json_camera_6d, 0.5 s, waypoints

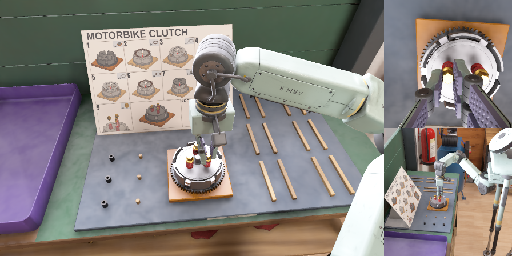R 38 58 601, 0 70 72, -99 11 -11, 13. Camera 590, 0 -69 -72
{"arm": {"position": [0.038, 0.058, 0.601], "rotation": [0.151, 0.710, -0.688, -0.989, 0.108, -0.106], "gripper": 0.013}}

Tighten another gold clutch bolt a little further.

{"arm": {"position": [0.038, 0.058, 0.601], "rotation": [-0.823, 0.408, -0.395, -0.568, -0.592, 0.572], "gripper": 0.000}}
